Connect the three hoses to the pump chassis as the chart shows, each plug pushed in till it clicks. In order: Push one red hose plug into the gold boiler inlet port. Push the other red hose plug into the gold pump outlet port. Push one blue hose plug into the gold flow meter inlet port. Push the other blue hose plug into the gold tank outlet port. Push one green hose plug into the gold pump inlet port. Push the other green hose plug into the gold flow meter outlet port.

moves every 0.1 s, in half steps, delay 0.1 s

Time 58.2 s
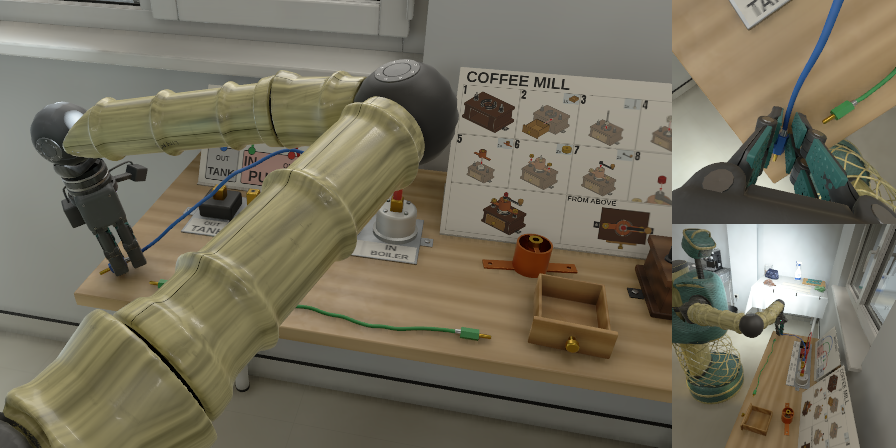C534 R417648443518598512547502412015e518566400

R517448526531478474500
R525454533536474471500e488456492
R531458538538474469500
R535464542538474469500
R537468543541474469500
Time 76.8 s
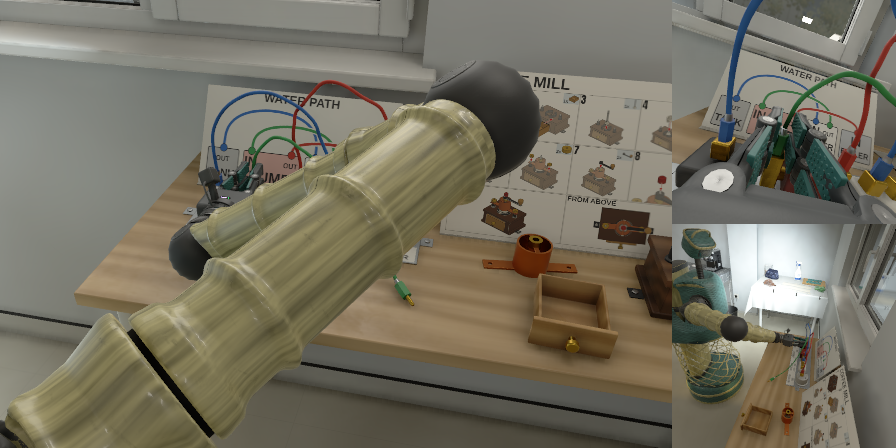C534 R464637483524500597597500476020e535564384

hold
R500502497
R496498486
R492492469
R485482444500500500503
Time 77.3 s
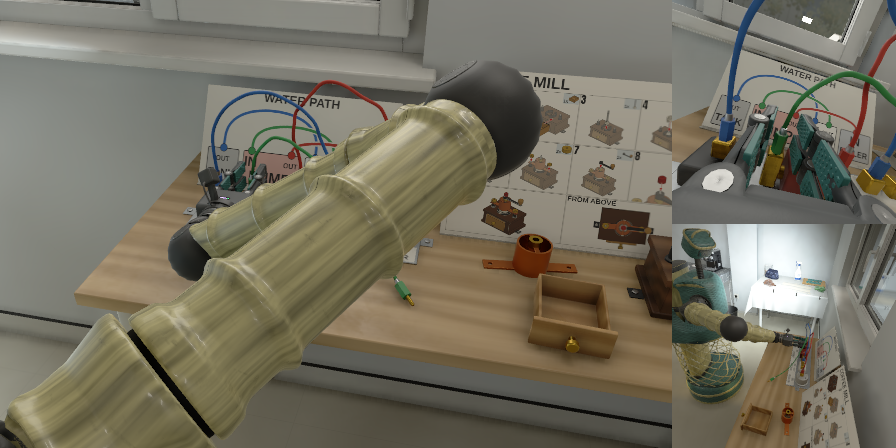C534 R463637481524500597597500476028e536564383

R483472426496504499512
R489468431483510498500
R499468443470516498513
R527472449454522497500e511436451
R558476447442524499508
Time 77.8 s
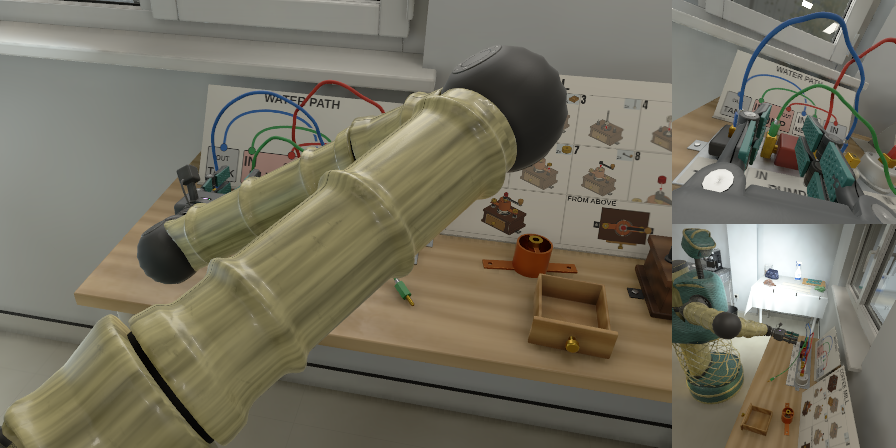C534 R461630466530512595595496470052e538558377

R579480444437520505500
R589484445434514511500
R593488449434504517500
R592492450436494521500
R589498453442482523500e573558369
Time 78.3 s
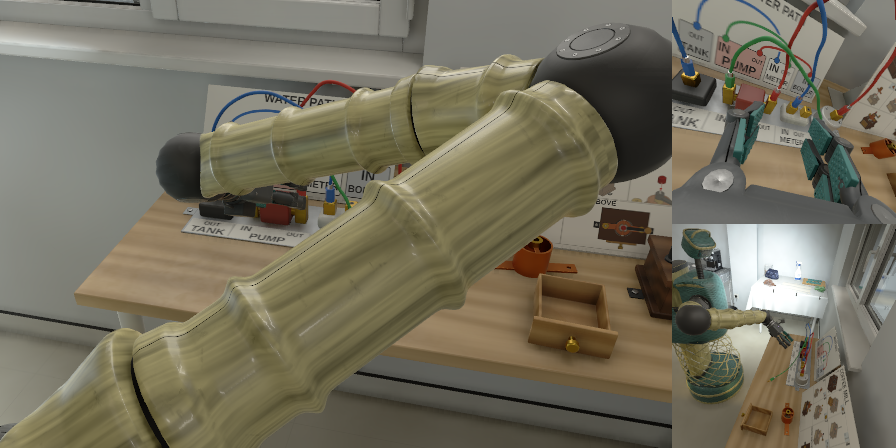C534 R484626450537567565593482467060e555549341

R587504456450470523500e565582381
R582510458460460521500
R580514458467454516500
R580520458472450513500
R584526459476446509500
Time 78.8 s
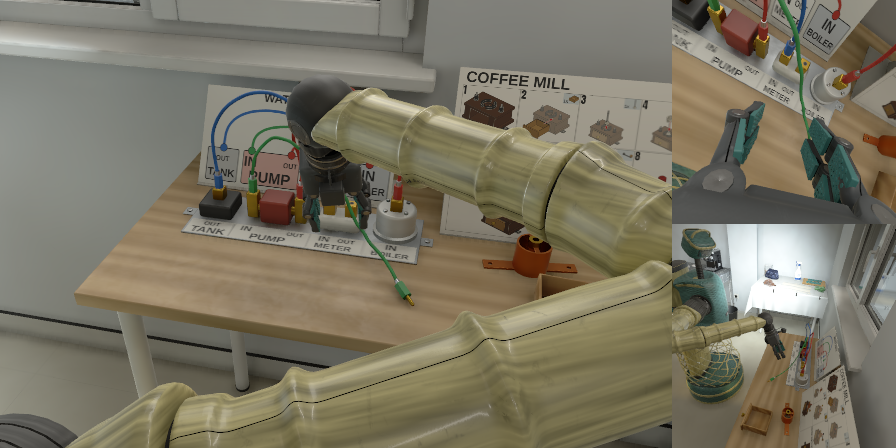C534 R507628438504592539599492507060e570574312

R583530461481446507500
R574528464486452504500
R559524469492466501500
R540516479496482499500
R519508490497494497500
